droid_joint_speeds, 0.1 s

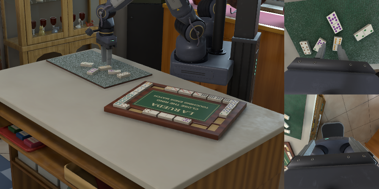R joints -52 16 -2 91 -12 89 52, 309 3 316, 0 0 -100, 0 -100 0, 110. L joints 45 22 28 109 -39 51 58, 390 371 57, 0 0 -100, 79 -61 0, 37. Torso joints 482. Base. Camera -447 2178 713, 32 -87 -38, -93 -35 3

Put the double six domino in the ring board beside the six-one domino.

[0.00, 0.00, 0.00, 0.01, 0.00, -0.01, 0.00, 0.00, -0.17, 0.14, -0.06, -0.01, -0.11, -0.05, 0.21, 0.67, 0.002, 0.000, 0.000, 0.00]
